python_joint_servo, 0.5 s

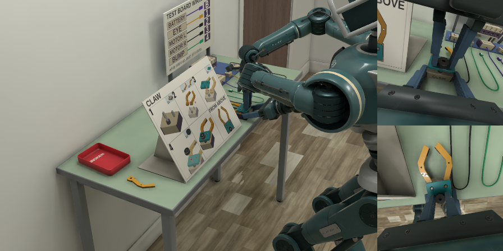R joints 99 13 -113 79 -76 72 46, 503 -35 58, -1 0 -100, 28 -96 0, 24. L joints 86 -10 -127 92 30 -97 -47, 493 -37 23, 89 21 -40, 22 -98 -2, 63. Torso joints 299. Base. Camera -498 1438 999, 57 -64 -50, -76 -65 -3
right.servo_j([1.733, 0.223, -1.967, 1.381, -1.332, 1.256, 0.803])
right.gripper.move(0.024)
left.servo_j([1.509, -0.180, -2.214, 1.602, 0.521, -1.690, -0.817])
left.gripper.move(0.063)
torso.move(0.299)
base.move(0.000, 0.000, 0.000)

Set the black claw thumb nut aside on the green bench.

right.servo_j([1.685, 0.247, -1.894, 1.388, -1.398, 1.304, -0.212])
right.gripper.move(0.000)
left.servo_j([1.509, -0.179, -2.215, 1.603, 0.519, -1.689, -0.814])
left.gripper.move(0.053)
